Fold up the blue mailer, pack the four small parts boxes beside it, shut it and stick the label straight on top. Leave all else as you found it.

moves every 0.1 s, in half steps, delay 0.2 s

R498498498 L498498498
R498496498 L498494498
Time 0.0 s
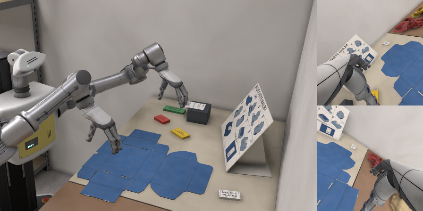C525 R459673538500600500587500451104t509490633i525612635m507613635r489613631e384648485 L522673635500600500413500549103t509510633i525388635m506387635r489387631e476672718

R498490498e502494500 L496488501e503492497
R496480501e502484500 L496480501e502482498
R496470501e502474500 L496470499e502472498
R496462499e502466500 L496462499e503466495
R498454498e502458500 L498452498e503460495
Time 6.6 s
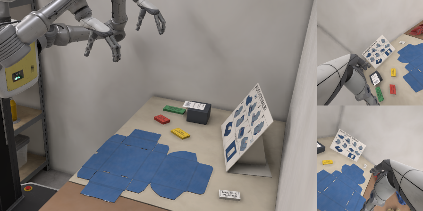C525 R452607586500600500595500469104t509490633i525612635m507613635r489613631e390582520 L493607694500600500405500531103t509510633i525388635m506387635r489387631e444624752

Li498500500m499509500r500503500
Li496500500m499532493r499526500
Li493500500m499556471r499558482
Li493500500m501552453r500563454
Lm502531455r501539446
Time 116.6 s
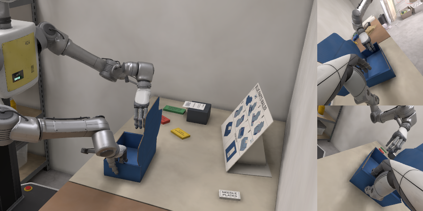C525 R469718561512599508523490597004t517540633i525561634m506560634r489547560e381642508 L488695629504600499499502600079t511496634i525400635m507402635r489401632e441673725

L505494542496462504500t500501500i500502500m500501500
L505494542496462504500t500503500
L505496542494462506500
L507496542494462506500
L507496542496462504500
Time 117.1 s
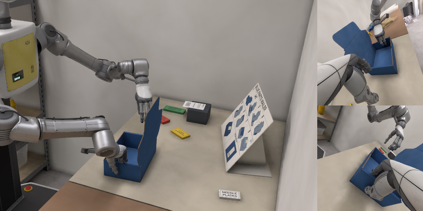C525 R469718561512599508523490597004t517540633i525561634m506560634r489547560e381642508 L489694640500600494464505593074t511494634i525404636m507403635r489402632e434677734

L507496544496462504500
L509498546496462504500
L511498550496460502500
L511498552496460502500
L513498554496462502500
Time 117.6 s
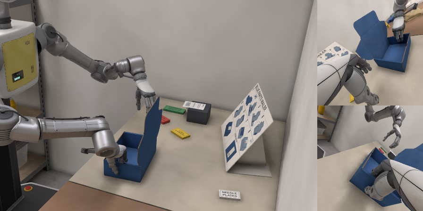C525 R469718561512599508523490597004t517540633i525561634m506560634r489547560e381642508 L492693651499599489434507575074t511494634i525403636m507403635r489402632e426682740

L515500552496462502500
L515502552496462500500
L515500552496462500500
L515500552496460502500
Rt504524490i498488495m500489494 L515500550496460502500
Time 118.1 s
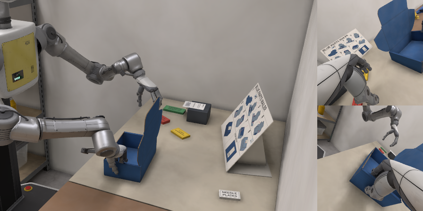C525 R469718561512599508523490597004t517540633i525561634m506560634r489547560e381642508 L496694665502599484412509547074t511494634i525403636m507403635r489402632e419686744

L515502550498462502500
L515500550498462502500
L517502550496462502500
L517502550496460500500
L519502548498460500500
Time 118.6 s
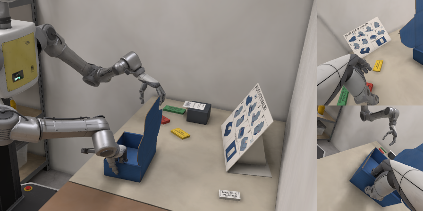C525 R469718561512599508523490597004t517540633i525560634m507560634r489547560e381642508 L501694678506598482401508512074t511494634i525403636m507403635r489402632e415689744

L519504546498462502500
L523506546496462502500
L527508548498460500500
L529510547500460500500
L533510545500462498500
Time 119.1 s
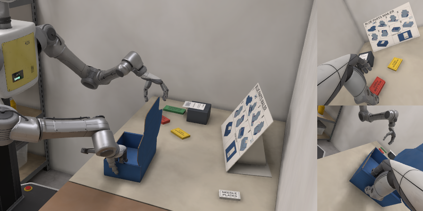C525 R469718561512599507523490597004t517540633i525560634m507560634r489547560e381642508 L508696693512597481404506473074t511494634i525403636m507403635r489402632e414692740

L535510543500462498500
L537512541500460500500
L537512541500460500500
L537512541500460498500
L537514541500462498500
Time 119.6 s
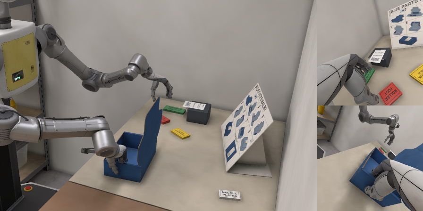C525 R469718561512599507523490597004t517540633i525560634m507560634r489547560e381642508 L516699703517597485417506444074t511494634i525403636m507403635r489402632e418692734

L539514541500462500500
L539514541500460500500
L539512541500460498500
L537512541500460498500
L537512541500462500500e540470473
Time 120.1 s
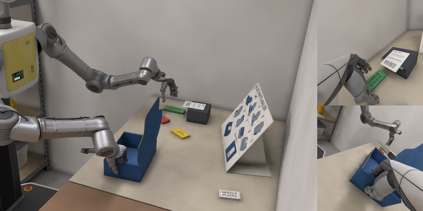C525 R469718561512599507523490597004t517540633i525560634m507560634r489547560e381642508 L527703715522597490442505418074t511495634i525403636m507403635r489402632e425690727

L531510533500468500500
L516504518500482498500
hold
hold
hold
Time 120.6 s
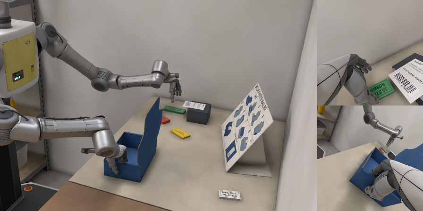C525 R469718561512599507523490597004t517540633i525560634m507560634r489547560e381642508 L534706723524597496465504406074t511495634i525403636m507403635r489402632e431685722

hold
hold
L500496498
hold
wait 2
L496530500t501497500i500503500m500503500r500502500
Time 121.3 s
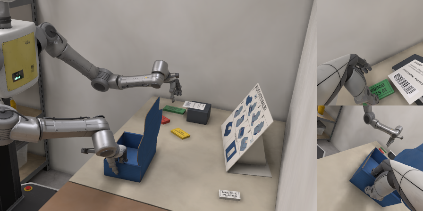C525 R469718561512599508523490597004t517540633i525560634m507560634r489547560e381642508 L535705723524597496465505406074t511495634i525403636m507403635r489402632e431685722

Rt506524490 L496562500t501496500i500504500m500505500r500504500
L496570500t500498500i500501500m500501500r500505500
Rt506524490 L496554500500502500500t500491500i500504500m500502500
Rt506525490 L496542500t500499500i500501500r500500499
Rt506524490 L498534500t500495500i500503500m500502500r500501500
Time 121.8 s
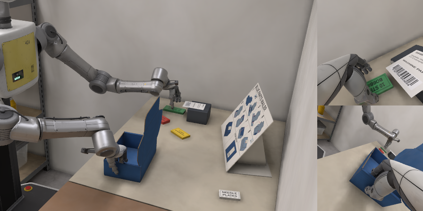C525 R469718561512599507523490597004t517540633i525560634m507560634r489547560e381642508 L534718723524597496465505407068t512490634i525406636m507406635r489407632e428689721

Rt506524490 L498518498t500503500i501500500
Rt506524490 L498506498i501500500r500501500
Rt507525490 Li500499500
Rt507524490
Rt507524490 L498496500i499500500
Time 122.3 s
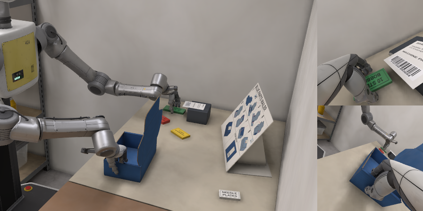C525 R469718561512599508523490597004t517540633i525560634m507560634r489547560e381642508 L534723723524597495464504407065t512490634i525408636m507408635r489408631e427690720

Rt507524489
Rt507524489 L498496502
Rt507524490
Rt507524490 L498496500
Rt507524490
Rt507524490
Rt507524490
Rt507524490 Lt501496500i500503500m500503500r500504500
Rt507524490i497487495 Lt501495500i500505500m500505500r500505500
Rt507524490 Lt501495500m500505500r500505500
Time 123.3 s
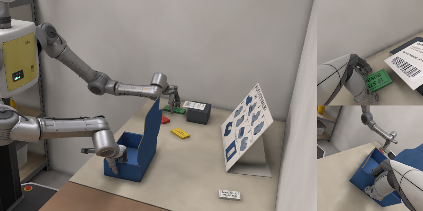C525 R469718561512599507523490597004t517540633i525560634m507560634r489547560e381642508 L534723723524597495464504407062t512489634i524410636m507410635r489410631e427690721

Rt507524490 Lt501496500i500505500m500505500r500505500
Rt507524490 Lt501496500i500505500m500505500r500505500
Rt507524489i498488494 Lt501496500i500505500m500505500r500505500
Rt507524489 Lt501496500i500505500m500505500r500505500
Rt507524490 Lt500501500i500505500m499500500r500505500
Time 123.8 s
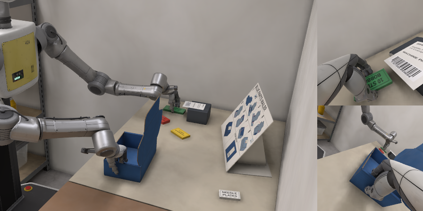C525 R469718561512599508523490597004t517540633i524560634m507560634r489547560e381642508 L534723723524597495464504407049t513483634i524417636m507417635r489417631e427690721

Rt507524490i499488495 Li500505500m500499500r500499500
Rt507524490 Lt500497500i500501500m500501500r499500500
Rt507524490 Lt501490499i500502499m500503499r500501500
Rt507524490 Lt501484498i500504499m500505499
Rt507524490 Lt501485498i500506499
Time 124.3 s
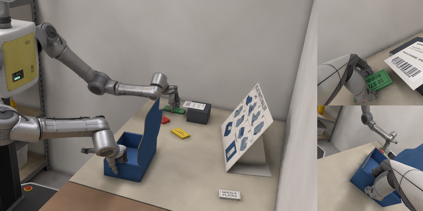C525 R469718561512599508523490597004t517540633i525560634m507560634r489547560e381642508 L534723723524597495464504407048t513484634i525420636m506418635r488418631e427690721

Rt507524490 Lt501486498i500507499m500505499
Rt508524490 Lt501487498r500503499
Rt508524490 Lt501487498i499506499
Rt508524490 Lt501487498m500506499
Rt508524490 Lt501487498
Rt508524490 L496496500t501487498
Rt508524490 L482480504t501487498r500502500
Rt508524490 L466460507t501487499i500503500e488504520
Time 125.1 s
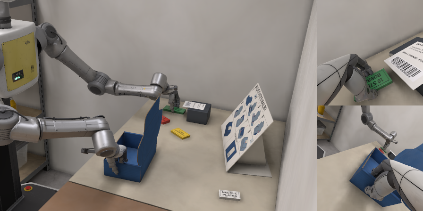C525 R469718561512599508523490597004t517540633i525560634m507560634r489547560e381642508 L534723723524597496464505407044t513481634i525423635m506418636r489418631e427690721

Rt508524490 L456432501500498500500t500490499i500504500m500507499r500503500e488502522
Rt508524490 L454412493502498500500t500491499i500504500m500510498e496500516
Rt508524490 L452410477504502498500t500492498i500504499m500512497e498500506
Rt508524490 L449422461504506500500t500491498i500503499r500501500
Rt508524490 L451444441502516500500t500490499m500512497r500501500
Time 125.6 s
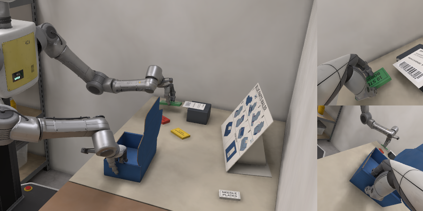C525 R469718562512599508523490597004t517540633i525560634m507560634r489547560e381642508 L525708723525597497465506407036t514476634i524429635m506418636r489421631e423692726

Rt508524490 L453464423502528498500t500490499i500501500r500501500
Rt508524490 L452478409502534498500t499490498r500501500e480520490
Rt508524490 L452486401502534498500t499490498r500501500e484518486
Rt508524490 L454488397500534498500t499490498r500501500e486518480
Rt508524490 L452488397500534498500t499490498r500501500e488516478
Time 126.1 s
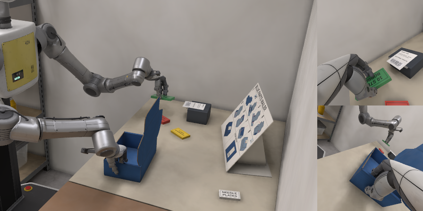C525 R469718561512599508523490597004t517540633i525560634m507560634r489547560e381642508 L513697704526596494447509416035t514476634i524431634m506418637r489422631e419696723

Rt508524490 L452488397500534496500t499490498r500501500e490514476
Rt508524490 L452490399502534496500t499490498r500501500e492512474
Rt508524490 L452490397502534498500t499490498r500501500e493510472
Rt508524490 L452490397500536498500t499490498r500501500e497508470
Rt508524490 L456490397500536498500t499490498r500501500e501506470
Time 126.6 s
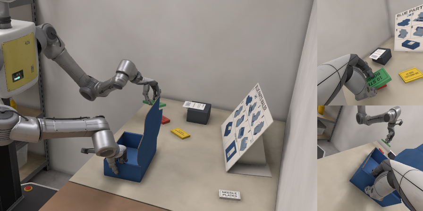C525 R469718561512599508523490597004t517540633i525560634m507560634r489547560e381642508 L499695675526596487423513438035t514476634i524431634m506418637r489424631e416700718

Rt509524490 L460492397500534498500t499491498r500501500e505504466
Rt509524490 L466496393500532496500t499491498r500501500e507502462
Rt509524490 L472498393500532496500t498490498r500501500e509500460
Rt509524490 L478502392500532498500t499489498i500501500m500512496r500501500e511496456
Rt509524490 L480504390500532498500t498489498r500501500e513494454
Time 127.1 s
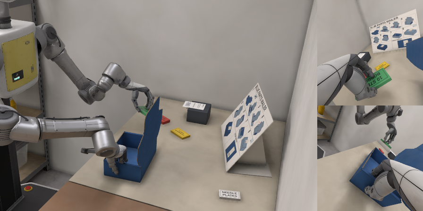C525 R469718561512599508523490597004t517540633i525560634m507560634r489547560e381642508 L490693650524595481409515460035t514477634i524431634m506418637r489425631e417701709

Rt509524490 L482504390500530496500t498489498r500501500e515492454
Rt509524490 L482506390500530496500t498489498e515490454
Rt509524490m499488494 L484506390500530498500t498489498m500513496r500501500e517488454
Rt509524490 L484506390500532498500t498489498
Rt509524490 L484504390500532496500t498489498r500501500
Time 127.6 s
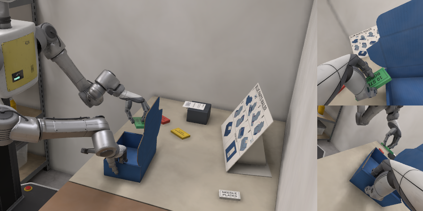C525 R469718561512599508523490597004t517540633i525560634m507560634r489547560e381642508 L486695622521595477403518487035t514477634i524432634m506419637r489426631e420699697

Rt509524490 L484504390500530496500t498489498r500501500e521480452
Rt509524490 L484504390500530496500t498489498e539464463
Rt509524490 L484504398500528498500t498489498r500501500e539462467
Rt509524490 L491502438500518498500t498489498m500512496
Rt509524490 L496500478498508500500t498489498m500513496r500501500
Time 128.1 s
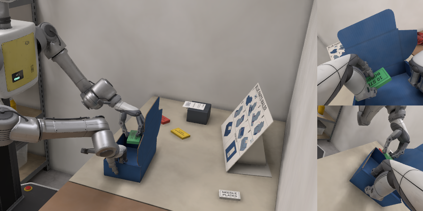C525 R469718561512599508523490597004t517540633i525560634m507560634r489547560e381642508 L481697592516595474403521514035t514477634i524432634m507419637r489427631e427692685

Rt509524490 L500498500t497489498r500501500
Rt509524490 Lt497489498
Rt509524490 Lt497489498r500501500
Rt509524490 Lt497489498
Rt509524490 L500500502t497489498
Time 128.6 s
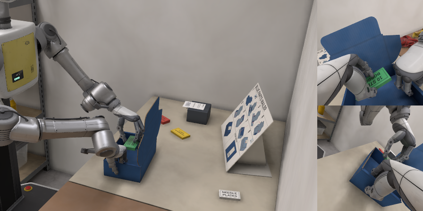C525 R469718561512599508523490597004t517540633i525560634m507560634r489547560e381642508 L480697587515595472404521519035t514477634i524432634m507419637r489428631e428691684

Rt510524490 L500500504t497489498r500501500
Rt510524490 Lt497489498
Rt510524490 Lt497488498
Rt510524490 L500498502t497488498
Rt510524490 Lt497488498
Rt510524490 L500514502500502504500t497488498
Rt510524490 L500544504502504510500t497488498
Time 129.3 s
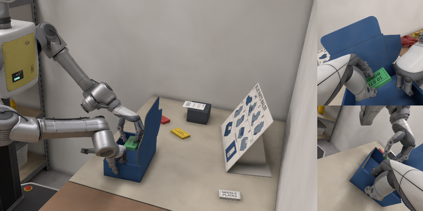C525 R469718561512599508523490597004t517540633i525560634m507560634r489547560e381642508 L481697587515595472404521519035t514477634i524432634m507419637r489429631e428691685

Rt510524490 L502568504504504516500t496488498
Rt510524490m498488493 L502574504504506518500t496488498e494504506
Rt510524490 L500568504504506516500t496488498e496502506
Rt510524490 L500558504502504512500t496488498e496504504
Rt510524490i498487495 L500546504502502508500t496488497
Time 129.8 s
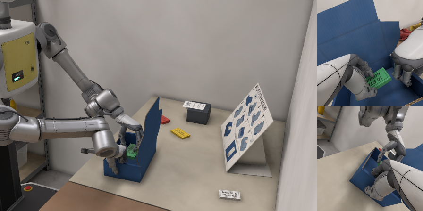C525 R469718561512599508523490597004t517540633i525560634m506560634r489547560e381642508 L481712587503597475403509523035t514477634i524432634m507419637r489429631e426693686

Rt510524490 L500536504t496488497e500502504
Rt510524490m501489494 L498522502t501486497i500501500m500510498r500501500e506496508
Rt510524490i497487494 L498516502t500493499i500503500m500501501e504496506
Rt510524490 Lt500495499m500501501r500499501e500500502
Rt510524490m499488494 Lt499496500i500503500
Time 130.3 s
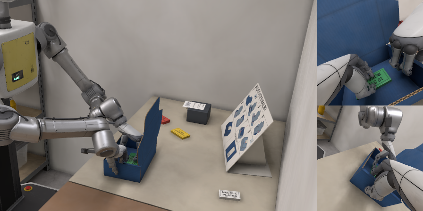C525 R468718561512599508523490597004t517540633i525560635m506560634r489547560e381642508 L481720588499597476403505525017t516465632i524433634m507430634r489430630e426693687

Rt510524490 Lt499496500i500503500m500502501
Rt510524490i498488495 Lt499497500m500503501
R500500502500500500500t510524490 L500500502500500500500t499497499i500503499
Rt510524490 Lt499497499i500503499m500504500
Rt510524490 Lt499497499m499504500r499499501
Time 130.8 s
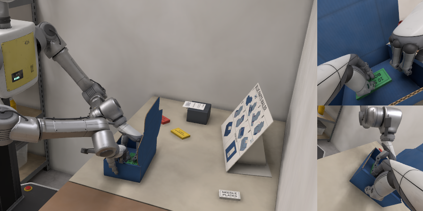C525 R468718561512599508523490597004t517540633i524560634m507560634r489547560e381642508 L481720588499597476403506525008t517459632i524437634m507432634r489431630e427693687

Rt510524490 Lt499498500i500502500
Rt510524490 Lt499498500m500502500
Rt510524490 Lt499498500i500502500m500502500
Rt510524490m498488493 L496508502498500502500t499498500m500502500
R498502500502500502500t510524490 L496516502496500504500t499498500i500502500m500502500
Rt510524490 L494518502496498506500t499498499m500502500
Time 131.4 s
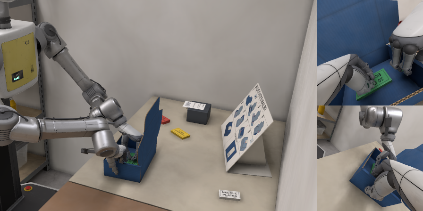C525 R469718561512599508523490597004t517540633i524560634m507560634r489547560e381642508 L481720587500597477403506525000t518456631i524441633m506437634r489430630e426693687

R498502500500500502500t510524490 L494518502t499498499i499502500m500502500r500499501
Rt510524490m500489494 Lt499498499r500498501
Rt510524490 L496518502500500504500t499498500i499502500
Rt510524490 Lt499498500
Rt510524490 L500500502500500500500t499497499i500502499
Rt510524490 Lt499497499i500503499m500502501
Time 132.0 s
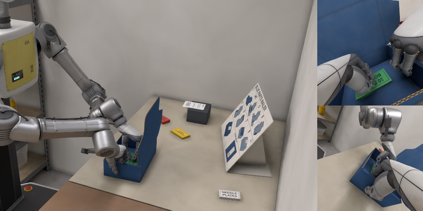C525 R468718561511599508523490597004t517540633i523560634m506560634r489547560e381643508 L481720587499597475403506525000t518455632i524442634m506439633r489430629e426693687

Rt510524490 Lt499497499
Rt510524490 Lt499497499
Rt510524490 Lt499497499i500503499m500501500r500499501
Rt510524490 L498498502500500500500t499496499
Rt510524490 Lt499496499m500501500
Rt510524490 Lt499496499i499503499m500501500
Rt509524490 Lt499496499i499504499m500501500r500500501
